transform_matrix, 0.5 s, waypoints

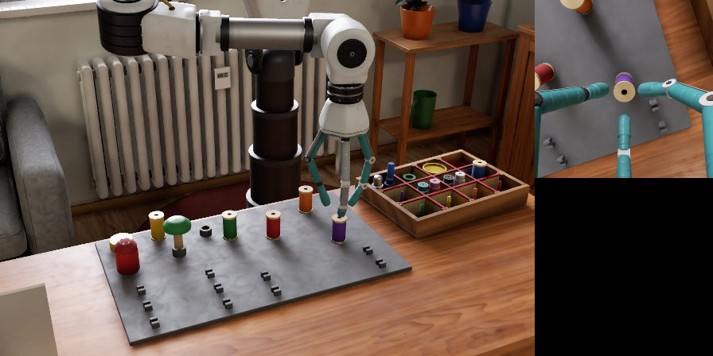R 552 -194 928, 0 0 -100, 86 50 0, 37, tips 0 -25 200, 21 13 200, -21 13 200. Base. Camera 1405 -830 1534, -77 44 -46, 50 87 -1
matrix: -0.503 0.864 -0.001 0.552 0.864 0.503 0.000 -0.194 0.001 -0.001 -1.000 0.928; gripper: 0.037; thumb: 0.000 -0.025 0.200; index: 0.021 0.013 0.200; middle: -0.021 0.013 0.200
base: 0.000 0.000 0.000

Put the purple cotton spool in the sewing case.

matrix: -0.502 0.865 -0.001 0.551 0.865 0.502 0.001 -0.194 0.001 -0.001 -1.000 0.892; middle: -0.022 0.013 0.200
